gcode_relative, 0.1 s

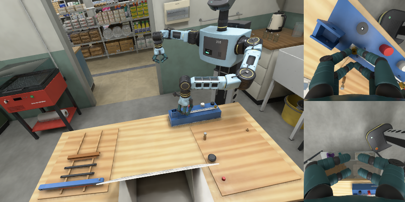R 362 -341 234, 0 0 -100, -87 50 0, 13, tips 19 -15 109, 19 14 109, -19 15 109, -19 -15 109. L 553 142 95, 0 0 -100, -99 -16 0, 10, tips 19 13 130, 19 -13 130, -19 -7 128, -19 5 128. Base. Camera 1083 678 770, -39 -70 -60, -81 57 -14

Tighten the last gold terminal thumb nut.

T1 G91 G1 X0.0 Y0.0 Z0.0 A0.0 B0.0 C0.0 S12.5
T2 G91 G1 X-2.5 Y-0.7 Z0.0 A0.0 B0.0 C6.6 S0.0
T2 M100 (thumb) 0.0 4.5 1.5
T2 M100 (index) 0.0 -6.0 2.0
T2 M100 (middle) 0.0 -3.5 1.5
T2 M100 (ring) 0.0 3.5 1.5
